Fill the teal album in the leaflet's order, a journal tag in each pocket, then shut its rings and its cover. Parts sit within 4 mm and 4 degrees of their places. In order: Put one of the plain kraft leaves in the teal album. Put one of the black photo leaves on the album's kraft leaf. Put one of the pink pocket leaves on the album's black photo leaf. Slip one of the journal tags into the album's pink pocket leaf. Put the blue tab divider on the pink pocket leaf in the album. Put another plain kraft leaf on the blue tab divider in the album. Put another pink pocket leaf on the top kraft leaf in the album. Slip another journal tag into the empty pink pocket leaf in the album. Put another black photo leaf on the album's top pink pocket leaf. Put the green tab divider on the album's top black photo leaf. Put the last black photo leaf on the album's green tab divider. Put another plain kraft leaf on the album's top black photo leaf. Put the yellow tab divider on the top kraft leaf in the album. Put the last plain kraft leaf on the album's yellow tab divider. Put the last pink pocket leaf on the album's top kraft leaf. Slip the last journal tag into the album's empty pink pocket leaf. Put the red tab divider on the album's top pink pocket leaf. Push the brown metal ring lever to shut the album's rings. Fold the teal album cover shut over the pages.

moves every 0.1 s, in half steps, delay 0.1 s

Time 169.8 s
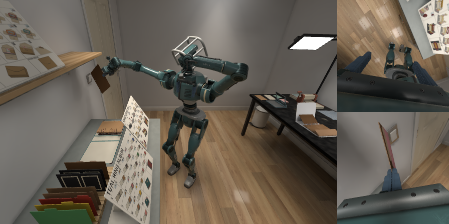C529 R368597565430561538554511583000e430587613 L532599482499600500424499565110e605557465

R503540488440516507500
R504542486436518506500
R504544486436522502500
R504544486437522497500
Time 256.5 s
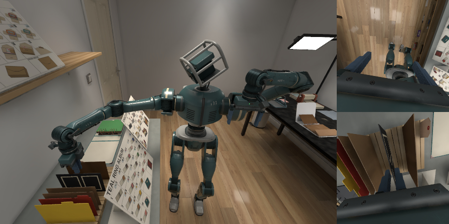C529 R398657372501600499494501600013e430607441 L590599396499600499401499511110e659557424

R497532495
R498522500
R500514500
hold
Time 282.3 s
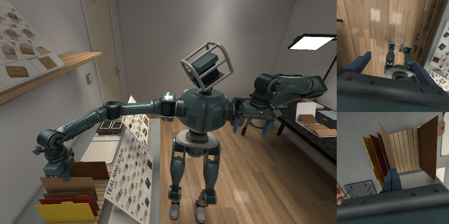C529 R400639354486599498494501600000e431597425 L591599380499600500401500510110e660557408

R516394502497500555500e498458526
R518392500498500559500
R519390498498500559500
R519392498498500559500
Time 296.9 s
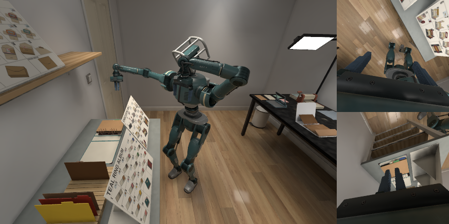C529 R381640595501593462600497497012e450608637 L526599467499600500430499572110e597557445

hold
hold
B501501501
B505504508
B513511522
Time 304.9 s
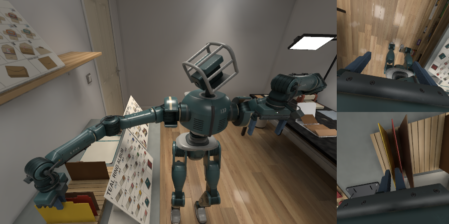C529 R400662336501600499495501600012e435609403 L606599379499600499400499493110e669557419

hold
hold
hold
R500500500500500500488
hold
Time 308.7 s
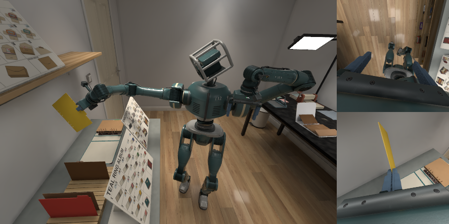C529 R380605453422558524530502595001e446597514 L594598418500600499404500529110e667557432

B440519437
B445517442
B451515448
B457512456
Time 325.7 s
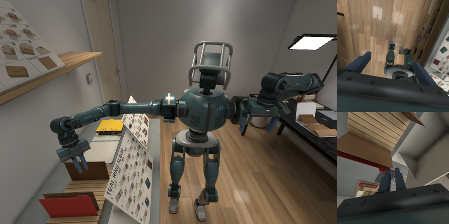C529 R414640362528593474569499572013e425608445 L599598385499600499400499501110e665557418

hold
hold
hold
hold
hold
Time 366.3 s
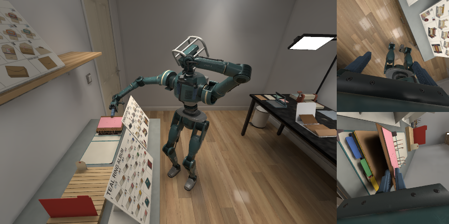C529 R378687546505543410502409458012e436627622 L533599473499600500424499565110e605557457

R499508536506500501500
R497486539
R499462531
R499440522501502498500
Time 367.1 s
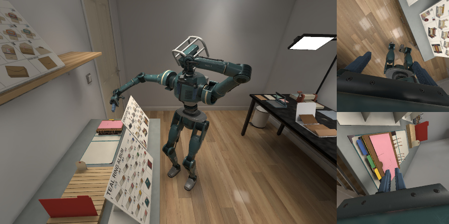C529 R376675557501547412492412453012e439616631 L533599473499600500424499565110e605557457

R477504522508540452500
R475510525508544452500
R475510525508546452500
R474510522505548453500
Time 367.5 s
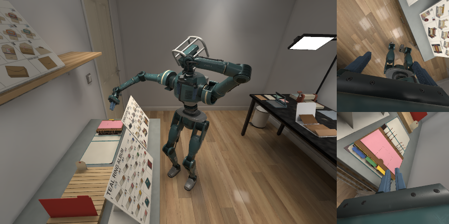C529 R371676562492554416449426457012e440615632 L533599473499600500424499565110e605557457

R474510522503548454500
R475510525502548455500
R475510525501550457500
R475510525499552456500
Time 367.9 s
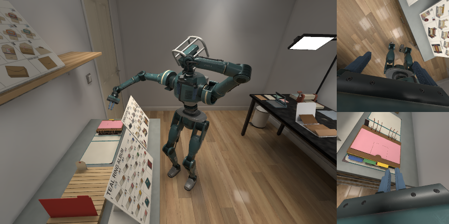C529 R366678567483559421416450481012e440614633 L533599473499600500424499565110e605557457

R476510523496552457500
R475510525496552457500
R476510523494552460500
R477508522495550463500
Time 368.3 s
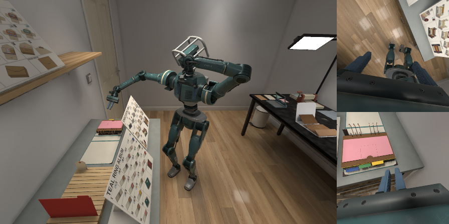C529 R360680572474564428404480517012e440614633 L533599473499600500424499565110e605557457

R482508520496542470500
R487504516495530479500
R492504510498518487500
hold
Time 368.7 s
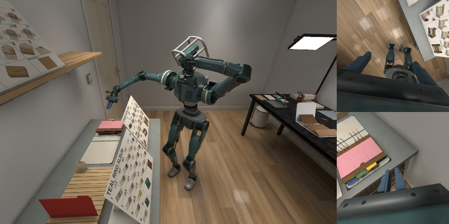C529 R357681576468568434410499543012e440614633 L533599473499600500424499565110e605557457

hold
hold
R501494498 L500496500
R500482500e500482500 L500482500e500482500
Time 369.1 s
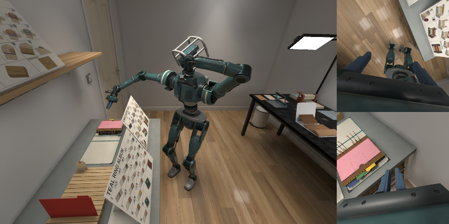C529 R357681576467568435411500545012e441614634 L533598473499600500424499565110e605557457

R500466500e498466499 L500464500e500464500
R500456500e500456500 L500456500e500456500
R501456498e500458500 L500456500e500458500
R500462500e498460499 L500462500e500460500
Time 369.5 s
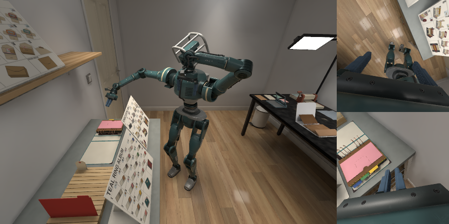C529 R357672576467568435411500545012e441605634 L533589473499600500424499565110e605549457

R500478500e499474497 L500478500e501472498
L500494500
hold
hold
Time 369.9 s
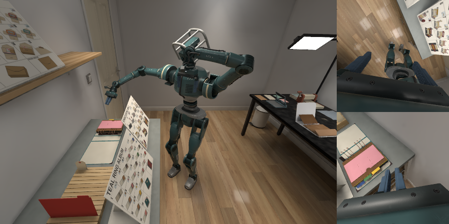C529 R357670576468568434411500545012e440602633 L533587473499600500424499565110e606545457

hold
hold
B503503505
B511509518
B520517533
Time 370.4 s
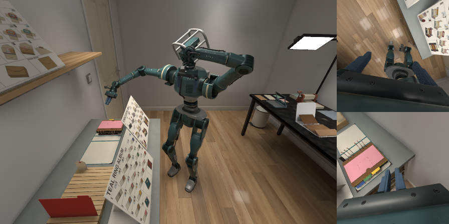C529 R356669573468568434410500544012e439602629 L534586473499600500424500565110e608545456

B525522542
B523521539
B515514526
B507506513
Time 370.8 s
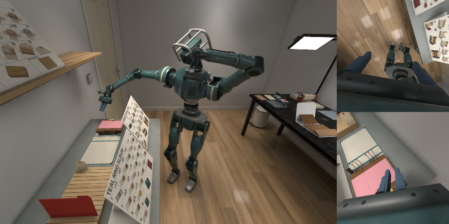C529 R357669537476569431406500533012e432602603 L544587456499600500417499555110e619545450

B509504513
B519509527
B531516544
B540521557
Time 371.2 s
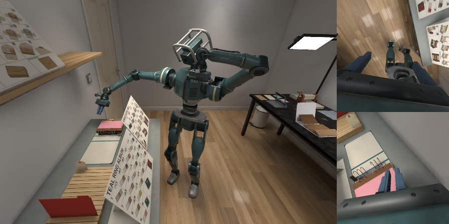C529 R356670519480568429404500527012e427602585 L549586451499600499413500550110e625545447

B546524566
B548526569
B546525567
B542523560
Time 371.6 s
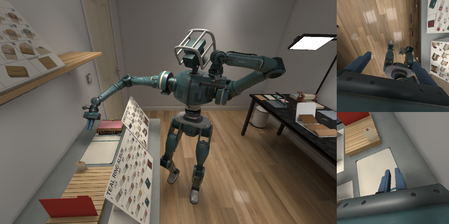C529 R364670457495568427400500508012e420602536 L566587428499600500405500532110e642545440

B534518550
B525513536
B514507520
hold
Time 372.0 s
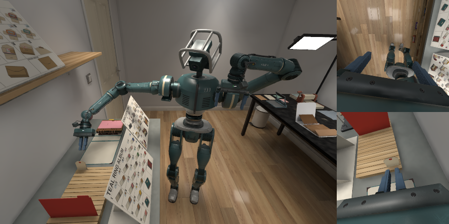C529 R377670417504568427400500494012e421602507 L581587415499600500402499519110e652545437

hold
hold
hold
hold
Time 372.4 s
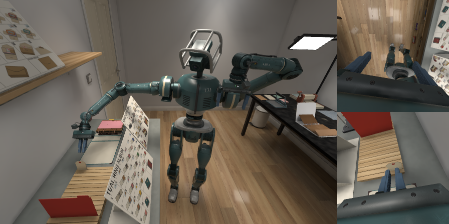C529 R377669417504568427400500494012e421602508 L581587416499600499402499519110e652545438

hold
hold
E498500
E482501
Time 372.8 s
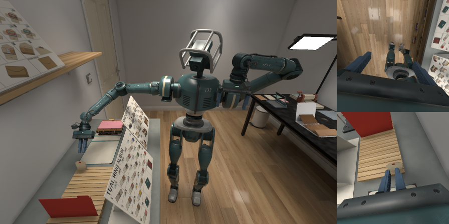C529 R377669417504568427400500494012e421602508 L581587416499600499402499519110e652545438

E453503
E419506
E390508
E375509
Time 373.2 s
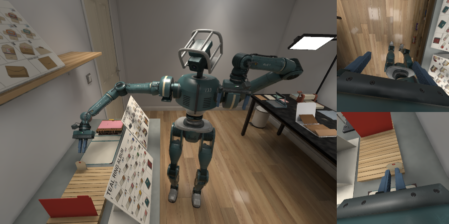C529 R377669416504568427400500494012e421602508 L581587416499600500402499519110e652545438

E376509
E393508
E424505
hold
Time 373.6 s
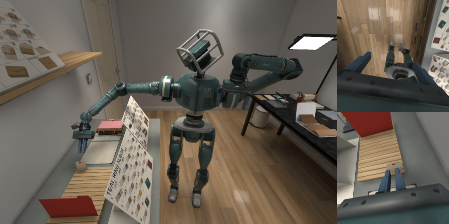C529 R377669416505568427400500494012e421602508 L581587416499600500402499519110e652545438

hold
hold
hold
hold
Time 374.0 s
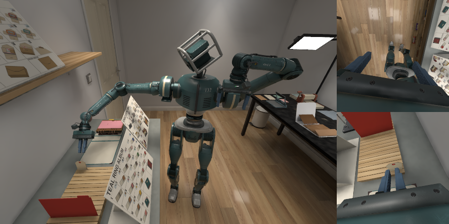C529 R377669416505568427400500494012e421602508 L581587416499600500402499519110e652545438

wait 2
R500500500500500500540
R500500500500500500540
R500500500500500500540
R500500500500500500539
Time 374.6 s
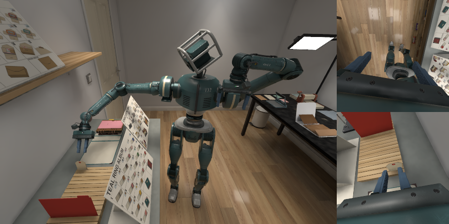C529 R377669416505568427400500494035e421602508 L581587416499600500402499519110e652545438

hold
hold
hold
hold
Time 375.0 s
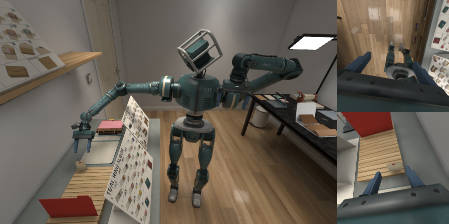C529 R377669416504568427400500494065e421602508 L581587416499600500402499519110e652545438

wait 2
R500504498
R499510494
R498520489
R499530484502502500500
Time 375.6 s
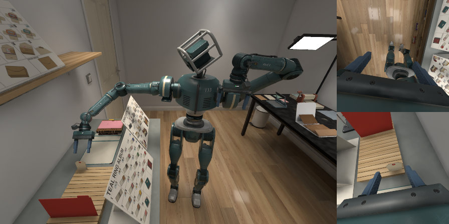C529 R377671416504568427400500494065e421604506 L581587416499600499402499519110e652545438

R500536478
R498534477
R498530477502500500500
R500524480
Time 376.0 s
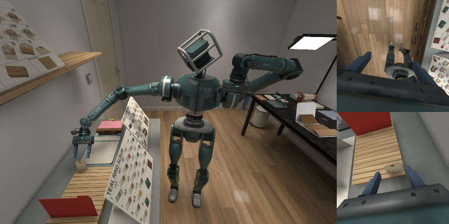C529 R377678411504569428400500495065e421609500 L581587416499600499402499519110e652545438

R501518484
R500510488
R500504492
R501502496
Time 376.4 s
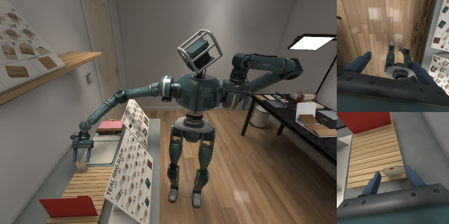C529 R377681408504569428400500495065e422612497 L581587416499600499402499519110e652545438

hold
hold
R500500502
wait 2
R499500504
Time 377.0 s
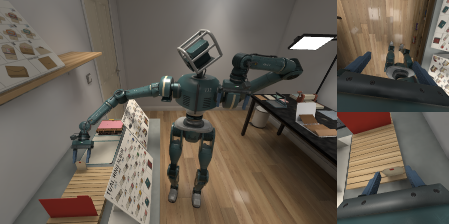C529 R377682408504569428400500495065e422612497 L581587416499600500402499519110e652545438

hold
hold
hold
R500502498
R501502496
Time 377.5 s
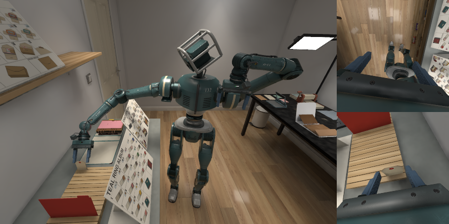C529 R377682408504569428400500495065e422612497 L581587416499600500402499519110e652545438

R501500496500500502500
hold
R500500500
hold
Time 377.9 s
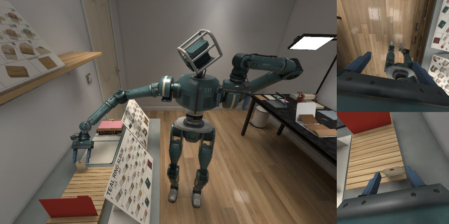C529 R377682408503569428400499495065e422612497 L581587416499600500402499519110e652545438

hold
hold
R500500500500500500494
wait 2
R500500500500500500494
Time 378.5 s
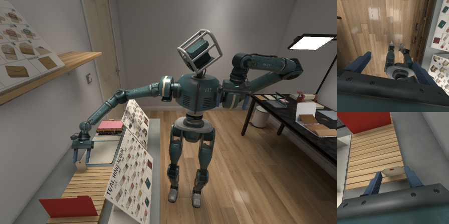C529 R377682407503569428400499495059e422612497 L581587416499600500402499519110e652545438

hold
R500500500500500500494
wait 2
R500498500
R500494500
R500486500
